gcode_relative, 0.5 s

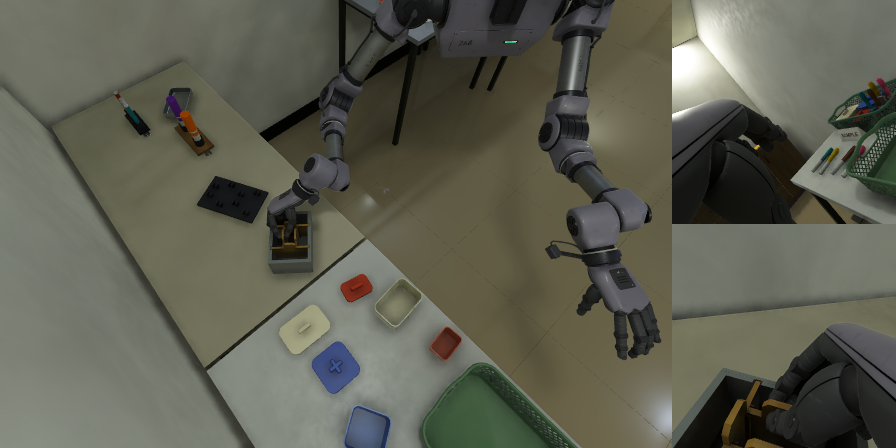R 492 -585 104, 49 -6 -87, -2 -100 6, 4, tips 15 36 125, 21 55 126, 5 56 125, -12 43 55, -28 40 51. L 817 116 269, 55 11 -83, -82 -12 -56, 96, tips 15 12 123, 26 -105 124, 5 -106 125, -16 -106 122, -40 -102 103. Base. Camera 952 -423 996, -48 0 -88, 2 100 -1

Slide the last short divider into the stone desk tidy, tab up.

T1 G91 G1 X0.0 Y0.0 Z0.0 A0.0 B0.0 C0.0 S13.5
T1 M100 (thumb) 0.8 -3.7 0.3
T1 M100 (index) 1.2 6.6 0.1
T1 M100 (middle) 0.0 4.9 0.1
T1 M100 (ring) -0.1 -1.9 8.4
T1 M100 (little) 0.9 -2.4 6.5
